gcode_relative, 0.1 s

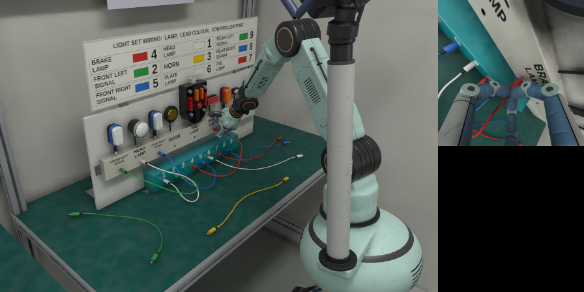R 578 -196 136, 63 -13 -77, 29 -87 39, 2, tips 0 -9 133, 6 3 129, -8 7 133. Base. Camera -292 937 774, 54 -71 -44, -79 -62 2

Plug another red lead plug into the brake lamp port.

G91 G1 X2.7 Y0.6 Z-0.6 A0.0 B0.0 C0.0 S0.0
M100 (index) -1.0 -1.0 -1.5
M100 (middle) 1.1 -1.1 -1.5
